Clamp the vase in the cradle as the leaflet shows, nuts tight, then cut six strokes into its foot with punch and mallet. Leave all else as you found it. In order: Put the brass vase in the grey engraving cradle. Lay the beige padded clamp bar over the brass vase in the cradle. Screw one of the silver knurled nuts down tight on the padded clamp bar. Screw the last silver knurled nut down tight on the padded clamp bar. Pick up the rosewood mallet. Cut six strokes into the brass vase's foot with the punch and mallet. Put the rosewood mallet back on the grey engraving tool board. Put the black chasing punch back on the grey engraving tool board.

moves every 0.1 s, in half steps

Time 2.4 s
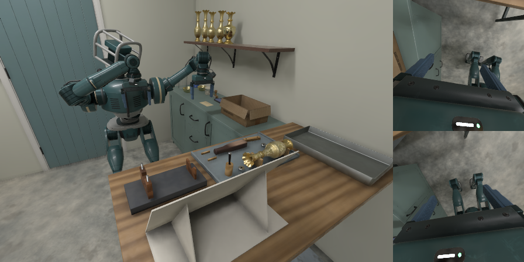C527 R426581478500600500408500460110e364560452 L510579512500600500408500460110e501543584

hold
R500496500 L500496500
R500486500e500486500 L500486500e500486500
R500470500e500470500 L500470500e500470500
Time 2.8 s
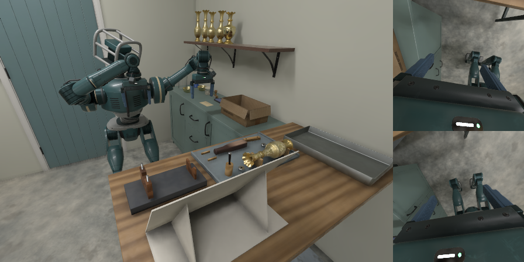C527 R426579478500600500408500460110e364559452 L510577512500600500408500460110e501542584

R500456500e500458500 L500456500e500458500
R500448500e501452502 L500448500e497452499
R500448500e501452502 L500448500e497452499
R500456500e500456500 L500454500e500456500
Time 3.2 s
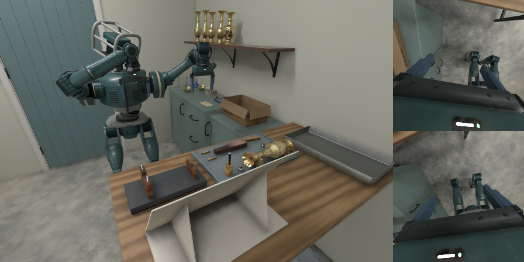C527 R426568478500600500408500460110e364549452 L510567512500600500408500460110e500532584

R500458500e500456500 L500456500e500456500
R500458500e500456500 L500458500e500456500
R500456500e500456500 L500456500e500456500
R500456500e500456500 L500458500e500458500
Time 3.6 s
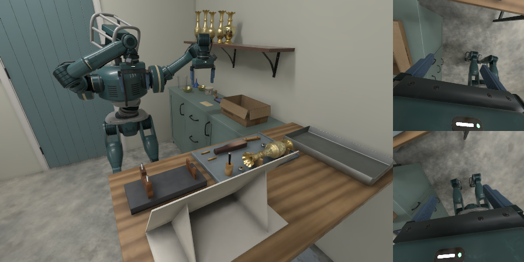C527 R426559478500600500408500460110e364540452 L510557512500600500408500460110e500523584

R500458500e500458500 L500460500e500458500
R500458500e500458500 L500460500e500458500
R500460500e499460498 L500460500e500458500
R500470500e498464496 L500468500e503464501
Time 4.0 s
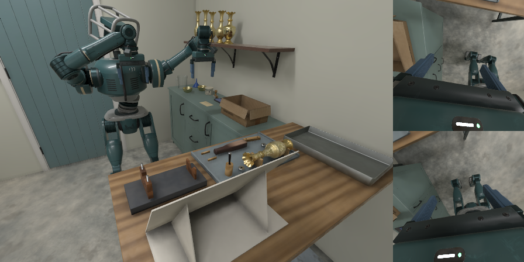C527 R426550478500600500408500460110e364531452 L510549512500600500408500460110e500514584

R500484500e498478496 L500482500e504478503
hold
hold
L500500500
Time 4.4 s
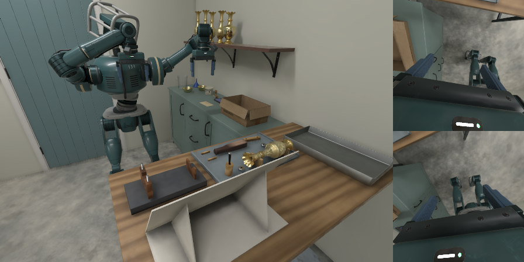C527 R426549477500600500408500460110e364528452 L510548512500600500408500460110e501511584

hold
hold
B503500500
B511502502
B523503503
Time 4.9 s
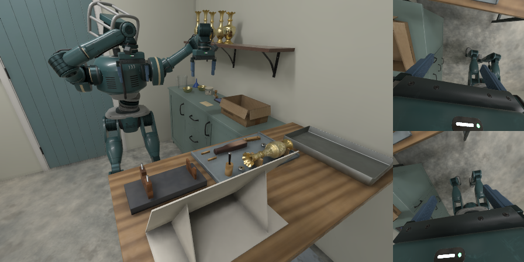C527 R427549476501600500408500460110e365528450 L511547510501600499408500460110e502511583

B535505505
B546506506
B554508508
B560509509
